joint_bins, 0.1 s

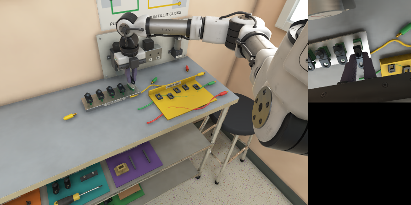R joints 32 83 -94 91 -97 86 -132, 772 134 73, 0 0 -100, 20 -98 0, 14. Torso joints 690. Base. Camera 134 255 561, 68 -24 -69, -30 -95 3

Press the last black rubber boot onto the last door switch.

128 128 128 128 128 128 128 0 128 128 128 128
